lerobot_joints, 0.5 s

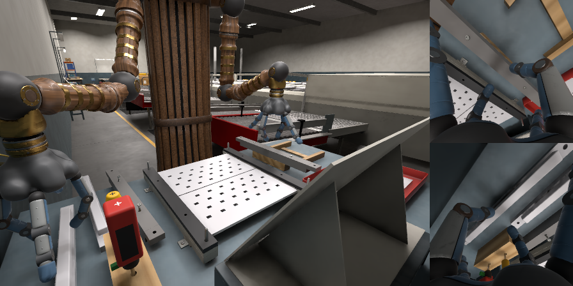R joints 17 27 10 71 -4 -99 -126, 679 -499 101, -1 1 -100, -17 98 1, 45, tips 0 -32 179, 146 0 157, 0 32 179, -146 0 158. L joints 6 -11 1 123 0 -112 -86, 434 282 137, 0 0 -100, -19 98 0, 54, tips 0 36 179, 144 0 160, 0 -37 179, -140 0 163. Torso joints 572. Base. Camera 1144 -321 420, -86 38 -33, 40 92 0
{"right_j1.pos": 17.2, "right_j2.pos": 27.0, "right_j3.pos": 9.7, "right_j4.pos": 71.2, "right_j5.pos": -4.2, "right_j6.pos": -98.7, "right_j7.pos": -126.5, "right_grip.pos": 23, "right_thumb_x.pos": 0.0, "right_thumb_y.pos": -32.2, "right_thumb_z.pos": 178.9, "right_index_x.pos": 145.9, "right_index_y.pos": -0.1, "right_index_z.pos": 157.5, "right_middle_x.pos": 0.3, "right_middle_y.pos": 31.9, "right_middle_z.pos": 179.1, "right_ring_x.pos": -145.8, "right_ring_y.pos": 0.2, "right_ring_z.pos": 157.5, "left_j1.pos": 5.6, "left_j2.pos": -11.3, "left_j3.pos": 1.1, "left_j4.pos": 123.5, "left_j5.pos": 0.3, "left_j6.pos": -111.8, "left_j7.pos": -85.8, "left_grip.pos": 28, "left_thumb_x.pos": 0.0, "left_thumb_y.pos": 36.4, "left_thumb_z.pos": 178.7, "left_index_x.pos": 143.6, "left_index_y.pos": -0.4, "left_index_z.pos": 159.8, "left_middle_x.pos": 0.2, "left_middle_y.pos": -37.2, "left_middle_z.pos": 178.9, "left_ring_x.pos": -139.9, "left_ring_y.pos": -0.2, "left_ring_z.pos": 162.9, "t1.pos": 572.5, "forward.pos": 0.0, "left.pos": 0.0, "turn_left.pos": 0.0}

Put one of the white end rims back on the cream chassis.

{"right_j1.pos": 17.3, "right_j2.pos": 26.5, "right_j3.pos": 9.6, "right_j4.pos": 69.9, "right_j5.pos": -4.0, "right_j6.pos": -95.8, "right_j7.pos": -126.6, "right_grip.pos": 23, "right_thumb_x.pos": 0.0, "right_thumb_y.pos": -31.8, "right_thumb_z.pos": 178.9, "right_index_x.pos": 145.7, "right_index_y.pos": -0.1, "right_index_z.pos": 157.6, "right_middle_x.pos": 0.3, "right_middle_y.pos": 31.6, "right_middle_z.pos": 178.7, "right_ring_x.pos": -145.5, "right_ring_y.pos": 0.2, "right_ring_z.pos": 157.7, "left_j1.pos": 5.6, "left_j2.pos": -11.2, "left_j3.pos": 1.0, "left_j4.pos": 123.4, "left_j5.pos": 0.3, "left_j6.pos": -111.8, "left_j7.pos": -85.8, "left_grip.pos": 27, "left_thumb_x.pos": 0.0, "left_thumb_y.pos": 36.8, "left_thumb_z.pos": 178.4, "left_index_x.pos": 146.3, "left_index_y.pos": -0.4, "left_index_z.pos": 157.2, "left_middle_x.pos": 0.3, "left_middle_y.pos": -37.5, "left_middle_z.pos": 179.2, "left_ring_x.pos": -145.5, "left_ring_y.pos": -0.2, "left_ring_z.pos": 157.2, "t1.pos": 572.5, "forward.pos": 0.0, "left.pos": 0.0, "turn_left.pos": 0.0}
